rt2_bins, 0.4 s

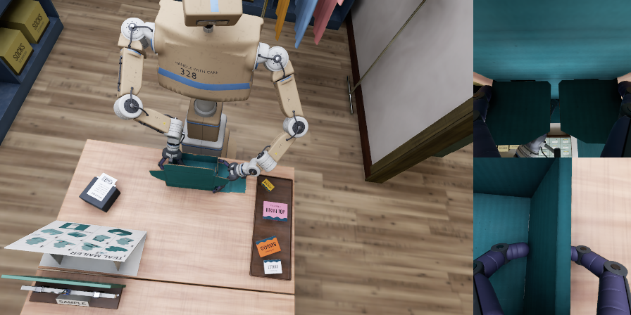R 395 -117 12, 53 -7 -84, 4 -99 10, 30, tips 0 -35 132, 0 12 131. L 373 112 16, 2 -74 -67, 100 5 -2, 126, tips 0 87 138, 0 -81 141. Base. Camera 878 110 1303, -43 7 -90, -11 99 13

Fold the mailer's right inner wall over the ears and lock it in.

0 127 127 128 128 128 128 255 128 143 122 128 111 115 128 128 128 128 128 128 0 128 128 128 128 128 128 128 128 128
